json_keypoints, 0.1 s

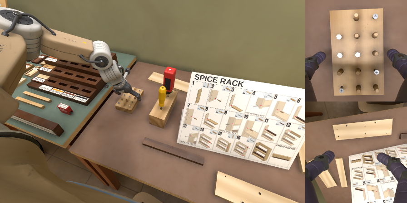R 327 -261 333, 0 0 -100, 0 100 0, 70, tips 0 -44 146, 0 43 147. L 475 418 44, 38 7 -92, 18 -98 0, 101, tips 0 59 146, 0 -59 147. Base. Camera 90 42 586, 57 35 -74, 52 -86 0
{"right": {"points": [327.1, -260.9, 452.9, 326.8, -306.2, 333.0, 326.8, -216.2, 332.8], "thumb": [0.0, -43.9, 146.1], "index": [0.0, 42.7, 146.8]}, "left": {"points": [429.9, 408.8, 154.3, 486.3, 358.0, 43.3, 464.3, 477.4, 43.9], "thumb": [0.0, 59.3, 146.1], "index": [0.0, -58.7, 147.1]}, "base": [0.0, 0.0, 0.000]}

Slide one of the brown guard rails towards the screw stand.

{"right": {"points": [326.7, -261.1, 453.1, 326.5, -306.4, 333.1, 326.4, -216.0, 333.0], "thumb": [0.0, -44.0, 145.2], "index": [0.0, 43.1, 146.8]}, "left": {"points": [428.4, 400.7, 200.1, 485.5, 351.1, 89.1, 459.0, 469.1, 88.5], "thumb": [0.0, 59.2, 146.1], "index": [0.0, -58.4, 147.1]}, "base": [-0.2, 0.2, 0.001]}
